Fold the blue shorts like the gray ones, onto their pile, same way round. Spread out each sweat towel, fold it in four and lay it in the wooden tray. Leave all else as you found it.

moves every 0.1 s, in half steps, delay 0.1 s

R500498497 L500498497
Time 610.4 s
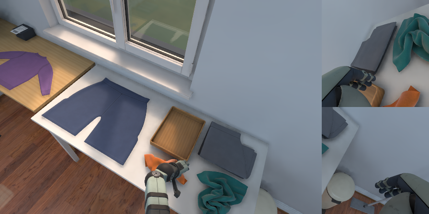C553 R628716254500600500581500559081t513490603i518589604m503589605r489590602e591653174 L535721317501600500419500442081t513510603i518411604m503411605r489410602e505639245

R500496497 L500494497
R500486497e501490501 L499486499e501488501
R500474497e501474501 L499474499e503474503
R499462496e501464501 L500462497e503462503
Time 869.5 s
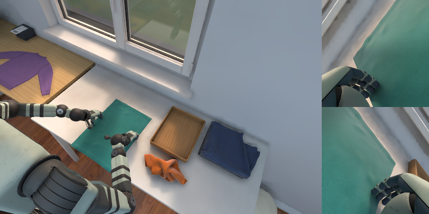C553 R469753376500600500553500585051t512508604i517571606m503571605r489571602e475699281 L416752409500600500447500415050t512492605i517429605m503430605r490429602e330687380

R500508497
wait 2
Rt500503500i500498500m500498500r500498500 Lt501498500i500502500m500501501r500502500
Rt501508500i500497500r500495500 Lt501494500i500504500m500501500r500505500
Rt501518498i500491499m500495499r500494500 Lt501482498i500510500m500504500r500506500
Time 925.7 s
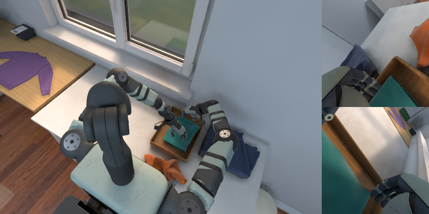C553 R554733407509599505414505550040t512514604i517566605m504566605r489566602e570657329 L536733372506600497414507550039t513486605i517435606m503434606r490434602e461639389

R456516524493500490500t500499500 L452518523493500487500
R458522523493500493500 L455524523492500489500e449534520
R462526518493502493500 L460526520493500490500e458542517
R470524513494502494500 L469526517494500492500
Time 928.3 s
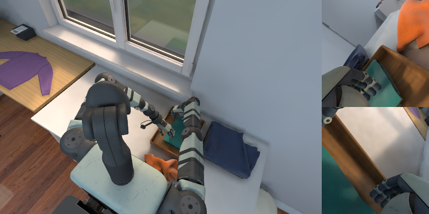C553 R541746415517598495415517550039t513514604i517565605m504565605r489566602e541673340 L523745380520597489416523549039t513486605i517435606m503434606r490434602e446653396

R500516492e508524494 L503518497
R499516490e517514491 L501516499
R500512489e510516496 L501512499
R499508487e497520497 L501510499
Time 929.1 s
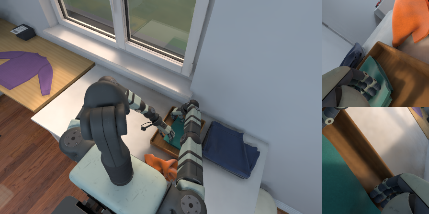C553 R541751414517598495415517550039t511513604i517564605m504565605r489566602e542680338 L524750380520597489416523549038t513486604i518435606m503435605r490435602e448657395

Rr500497500 L500506497i500501500r500503500
Rt502508500i500496500m500498500r500494500 L503504497t500492499i500505499m500502499r500506500
R501504493t503522495i500488498m500494498 L504504496t501478495i500513497m500507498r500506500
R503504492t503528493i500485497m500492498 L504502496t502473492i500516496m500508498r500505500
Rt504537485i500480494m500488497r500496500 L503502497t504467486i499521494m500511498r500505500
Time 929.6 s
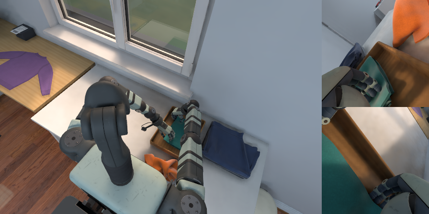C553 R542751414517598495415517550026t513521603i517558604m504561604r489560602e542680338 L525750380520597489416523549022t513474603i518441604m503439604r490440602e448657395

R499504493t505534482i500480493m500487497r500495500 L501502496t504471483i499522492m500512497r500505500
Rt504522487i500483493m500489497r500494500e507490504 L501500496t503477488m500511498r500505500
R500496492t503517491i499483494m500491498r500494500 L501500496t503478487i500521492m500510497r500505500
R500496492t502516491r500494500 L501500496m501510497r500505500
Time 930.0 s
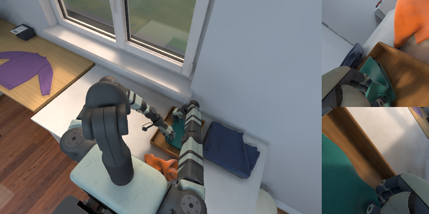C553 R542752414517598495415517550000t515541598i520551603m504552602r489555602e542679338 L526750379520597489416523549003t513462599i516446604m503446603r490445602e449657395

Rt502517490i497483493m500492498r500495500e492520497 L503500494t504477486i501523491m501511497r500505500
Rt502517491i498482493r500495500 L503500494i499523491r500505500
R500498492t503520488i498481492m501491497 L504500496t504476485i500524490m500511496
Rt503522487i497480491m501490497 L504500496t505474483i501526489m500511495r500504499
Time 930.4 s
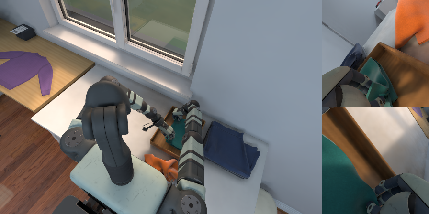C553 R542751414517598495415517550000t516541599i522550604m503550603r489549603e543678338 L526749379520597489416523549002t514462600i517447605m503448604r490449603e449657395

R501498493t501520488i494481492r500498500 L503500494m500512495
Rt502517490i499481492m500492497r500498500 Lt504474484i500525489m501511496
Rt502515492i499482493m500493498r500498500 L501500496t503475485i499524489r500503500
Rt500512495i496486495m500494498r500498500 Lt502477488i499522491m501509497r500503500
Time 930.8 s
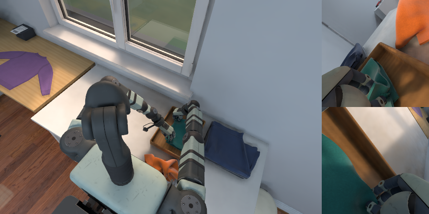C553 R542751414517598495415517550000t516541599i522549605m503548604r489546603e544678338 L527749379520597489416523549002t515463600i517447605m503450604r489452602e450657395

Rt501521487i495480491m501491496 Lt503472482i499527488m501511495
Rt504526482i498475487m501489495r500498500 Lt504470480i499528487m501512494
Rt504527481i497474487 Lm501513494r500503499
Lt504469479i498528486
Rt505527480i498474486m502488494r500498499
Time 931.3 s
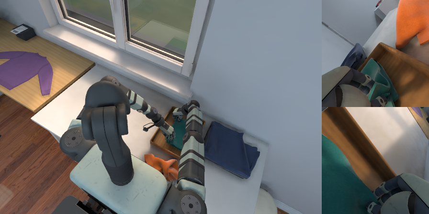C553 R542751414517598495415517550000t514541600i518550605m502547604r489544603e544678338 L527749379520597489416523549001t515463601i518448606m504450605r489454603e450657395

Rt505528480i498473486 Li498529486
hold
Lt504468478m501513493
Ri498473486 Li498530485m501514493r500503500
R503498494 L500498497
R503492494e508486503 L500494497500500503500
R503482494 L501486496501500504500
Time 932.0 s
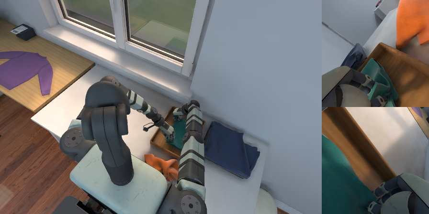C553 R542751414517598495415517550000t514542600i518550606m501547604r489543602e544678338 L527748379520597489416523549001t516463601i518448606m506451605r489456603e450656395

R503470492503500500500 L503478494501500504500
R506464489504500501500r500499500 L503470494503500506500
R506460489506500503500m503488494 L504466493504500507500
R506462489504500504500 L507464493506500506500
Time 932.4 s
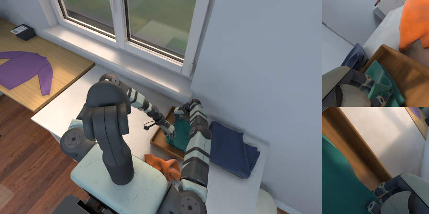C553 R543746413517599496415516550000t514542600i518550606m501547604r489543602e550666339 L527745378517598490415520549001t516463602i518448606m506451605r489456603e450652395

R510462490504500504500 L508464494504500507500
R511464489504500504500 L510466493504500507500t503467477
R513462490504500504500 L511466492504500507500
R513464490503500506500 L510468490504500507500
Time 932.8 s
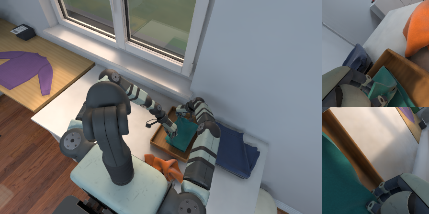C553 R545739412514599499414512550000t515542600i519550606m504548605r489542602e556656337 L529737377512599493415514550001t516463602i518448606m506451605r489457603e452644393

R513466490503500506500 L510470490504500507500
R511472489503500503500 L508476492
R510480490503498503500 L507482493503500503500e504490496
R506488494 L504488496e504500499
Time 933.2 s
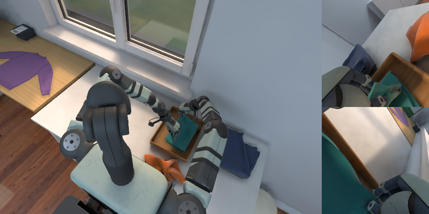C553 R548732410511599502414508551000t515542600i519550606m504548605r489542602e560650335 L531731376508600496414509550001t516463602i518448606m506451605r489457603e455638391

R501496496 L501494496
hold
L499498499
R499498496
hold
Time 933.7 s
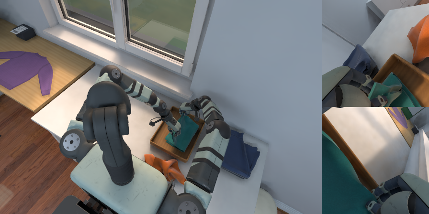C553 R549731410510600502414507550000t515542600i519550606m504548605r489542602e561649334 L532730375507600496414508551001t516463602i518448606m506451605r489457603e455638391

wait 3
R497500500
hold
hold
R500498497
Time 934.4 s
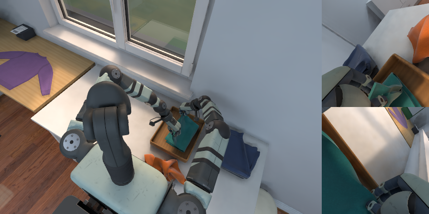C553 R549731410510600502414507550000t515542600i519550606m504548605r489542602e561649334 L532730376507600496414508551001t516463602i518448606m506451605r489457603e455638391

hold
R500496497 L500498497
R506488494501500501500 L504490493500500503500
R510478490 L510480490501500504500
R516466484503500503500 L516466487503500503500
R520454483503500506500 L518456484504500504500
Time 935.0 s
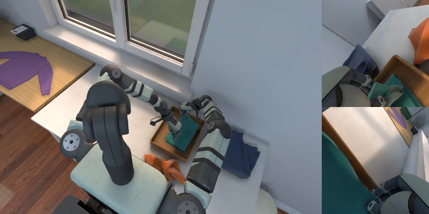C553 R550729410509600503414507550000t515542600i519550606m504548605r489542602e562648333 L533728375505600497414506551001t516463602i518448606m506451605r489457603e456636390

R518446484503500506500 L517450483503500506500
R516442487503500506500 L516444484503500506500
R508438492503500506500 L508440492504498504500
R501436496 L500438494503500503500
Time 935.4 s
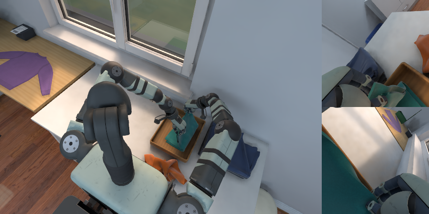C553 R554718407505600505414502550000t515542600i519550606m504548605r489542602e566640329 L536718372502600499414502551001t516463602i518448606m506451605r489457603e458628387

R496434499501500501500 L494436497
R490434501 L490436501
R486434503 L486436503
R484436504 L484436504e470474493
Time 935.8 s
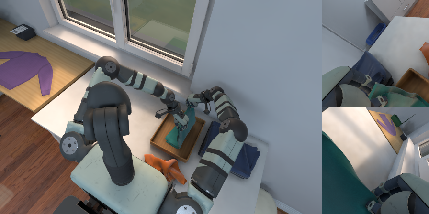C553 R554704407504600506414500550000t515542600i519550606m504548605r489542602e567632326 L536705372500600500414500551001t516463602i518448606m506451605r489457603e454619383

R484440507 L483440506
R482444510 L480446509
R476450513 L476452510
R469454514 L470456513
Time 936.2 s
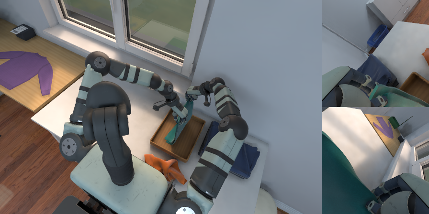C553 R550692409504600506414500550000t515542600i519550606m504548605r489542602e564627325 L532692374501600500414500551001t516463602i518448606m506451605r489456603e447613381

R462458518 L462462518
R456460524 L455464523
R455466525 L452468525499498501500
R455474523 L455476523
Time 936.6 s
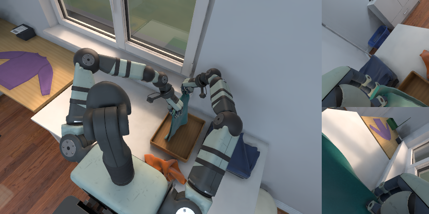C553 R543683413504600506413500550000t515542600i519550606m504548605r489542602e558625328 L525683378501600500414500551001t516463602i518448606m506451605r489456603e439610379

R462480518 L463482517
R475488511 L473488513
R487494504 L487492504
hold
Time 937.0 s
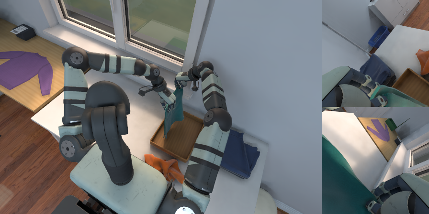C553 R534678418504600506413501550000t515542600i519550606m504548605r489542602e552627331 L517679383500600500414500550001t516463602i518448606m506451605r489456603e431608378

hold
hold
L499500496
hold
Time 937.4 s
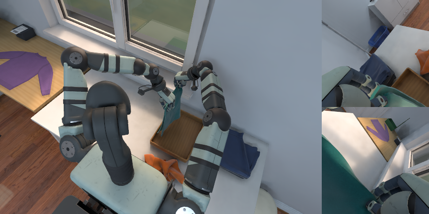C553 R534678418504600506414500550000t515542600i519550606m504548605r489542602e552627332 L516679383500600500414500550001t516463602i518448606m506451605r489456603e431608378

hold
hold
hold
hold
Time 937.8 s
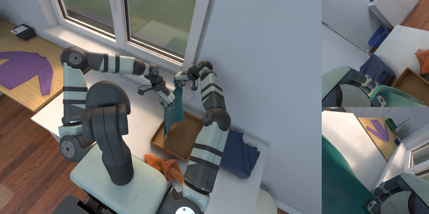C553 R534678418504600506414500550000t515542600i519550606m504548605r489542602e552627332 L516679383500600500413500550001t516463602i518448606m506451605r489456603e430608378

hold
hold
hold
hold
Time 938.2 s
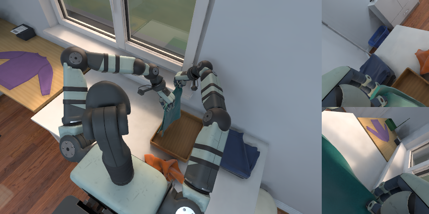C553 R534678418504600506414500550000t515542600i519550606m504548605r489542602e552627332 L516679383500600500413500550001t516463602i518448606m506451605r489456603e430608378

hold
hold
hold
hold
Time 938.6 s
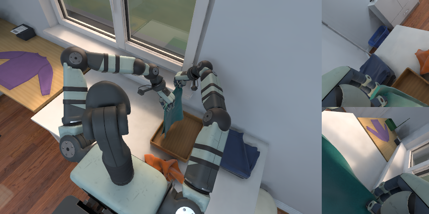C553 R534678418504600506414500550000t515542600i519550606m504548605r489542602e552627332 L516679383500600500413500550001t516463602i518448606m506451605r489456603e430608378

hold
hold
hold
hold
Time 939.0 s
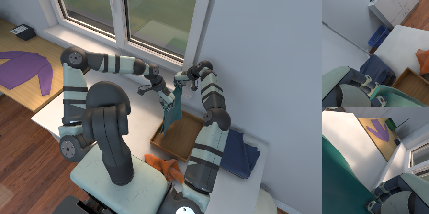C553 R534678418504600506414500550000t515542600i519550606m504548605r489542602e552627332 L516679383500600500413500550001t516463602i518448606m506451605r489456603e430608378

hold
hold
hold
hold
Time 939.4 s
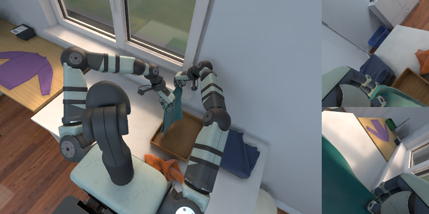C553 R534678418504600506414500550000t515542600i519550606m504548605r489542602e552627332 L516679383500600500413500550001t516463602i518448606m506451605r489456603e430608378

hold
hold
hold
hold
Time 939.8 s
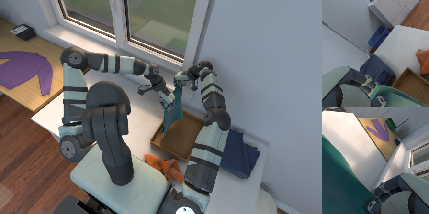C553 R534678418504600506414500550000t515542600i519550606m504548605r489542602e552627332 L516679383500600500413500550001t516463602i518448606m506451605r489456603e430608378

hold
hold
hold
hold
hold
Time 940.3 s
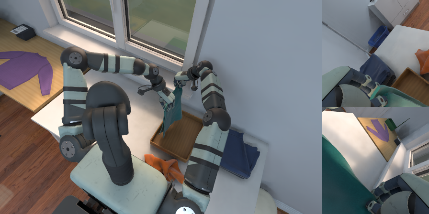C553 R534678418504600506414500550000t515542600i519550606m504548605r489542602e552627332 L516679383500600500413500550001t516463602i518448606m506451605r489456603e430608378

hold
hold
hold
hold
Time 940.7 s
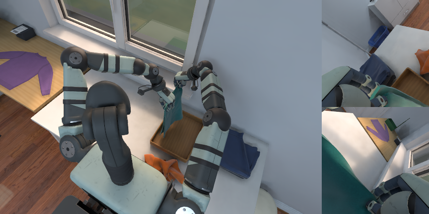C553 R534678418504600506414500550000t515542600i519550606m504548605r489542602e552627332 L516679383500600500413500550001t516463602i518448606m506451605r489456603e430608378

hold
hold
R508498492 L508498492
R516498487 L517498486
R524498482 L527496479
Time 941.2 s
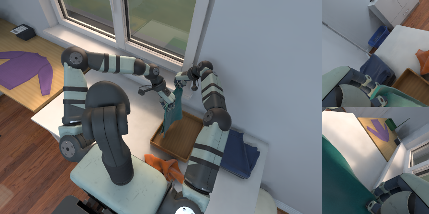C553 R535678418504600506414500550000t515542600i519550606m504548605r489542602e552627331 L517679383500600500414500550001t516463602i518448606m506451605r489456603e431608378

R530500476 L534494472
R535500473 L541496467
R538500473 L544496467
R538500473 L544496467
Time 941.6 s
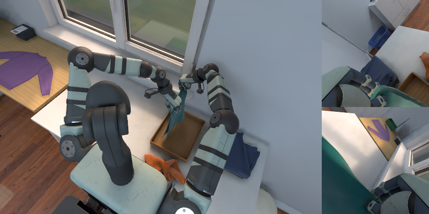C553 R541678414504600506414500550000t515542600i519550606m504548605r489542602e557624328 L524679378500600500414500550001t516463602i518448606m506451605r489456603e437607378

R540500472 L547498467e542508500
R542500472 L548500466
R542502472 L551500466
R545502469 L557500463
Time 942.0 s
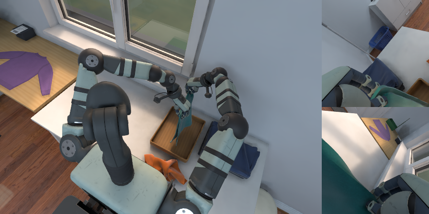C553 R549679409504600506414500550000t515542600i519550606m504548605r489542602e562622323 L534678372500600500413500550001t516463602i518448606m506452605r489456603e445608377

R549504467 L558500462501500499500
R544506470 L554502463
R537510475 L544504467
R523520483 L527510479
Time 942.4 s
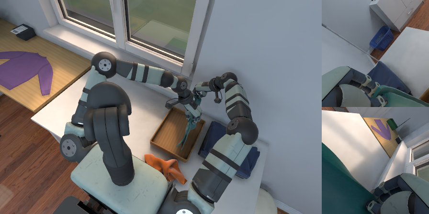C553 R559680403504600506414500550000t515542600i519550606m504548605r489542602e567621319 L546679365500600500414500550001t516463602i518448606m506452605r489456603e456609374

R510528493 L511516489
R499534499 L499524496
R492536503 L490528501
R477526511 L473524510
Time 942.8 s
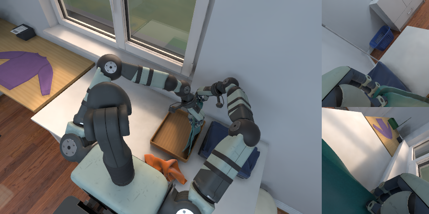C553 R561686401504600506414500550000t515542600i519550606m504548605r489542602e569622318 L548683363500600500413500550001t516463602i518448606m506452605r489456603e460611374

R465516518 L456518518
R460514520 L449516523
R463516517 L453520521
R470522516 L462530518e476516521
